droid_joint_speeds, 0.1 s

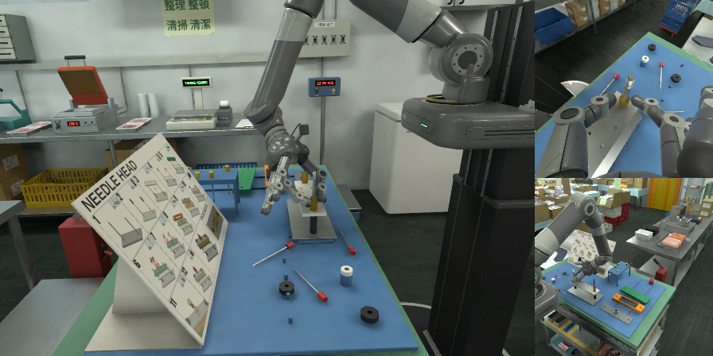R joints 11 49 7 110 -122 -73 128, 442 141 119, -41 65 -64, 81 58 7, 24, tips 0 -25 176, 30 123 159, 0 23 178, -30 121 160. Torso joints 885. Base. Camera 541 902 458, 1 -94 -35, -100 0 -3

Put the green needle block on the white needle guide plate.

[0.00, -0.10, 0.00, 0.04, 0.01, -0.06, 0.06, 0.84, 0.000, 0.000, 0.000, 0.000, 0.000, 0.000, 0.000, 0.000, 0.000, 0.000, 0.000, 0.000, 0.000, 0.000, 0.000, 0.00]
